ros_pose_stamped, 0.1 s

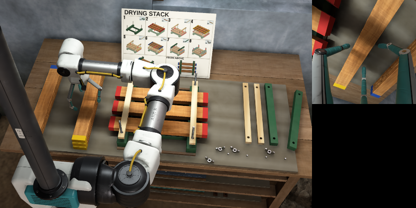R 543 87 73, 0 0 -100, 0 100 0, 102, tips 0 -57 199, 50 29 199, -50 29 199. Base. Camera -348 -327 1302, 59 7 -81, 10 -99 -1
pose: {position: {x: 0.5435, y: 0.0869, z: 0.0725}, orientation: {x: 0.001, y: -1.000, z: 0.001, w: 0.000}}
gripper: {position: 0.1024}
thumb: {thumb_x: 0.0000, thumb_y: -0.0575, thumb_z: 0.1991}
index: {index_x: 0.0500, index_y: 0.0290, index_z: 0.1992}
middle: {middle_x: -0.0500, middle_y: 0.0286, middle_z: 0.1991}
base: {forward: 0.0000, left: 0.0000, turn_left: 0.000}

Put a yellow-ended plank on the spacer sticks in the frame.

pose: {position: {x: 0.5443, y: 0.0870, z: 0.0615}, orientation: {x: 0.000, y: -1.000, z: 0.001, w: -0.001}}
thumb: {thumb_x: 0.0000, thumb_y: -0.0580, thumb_z: 0.1995}
index: {index_x: 0.0501, index_y: 0.0286, index_z: 0.1990}
middle: {middle_x: -0.0496, middle_y: 0.0285, middle_z: 0.1991}
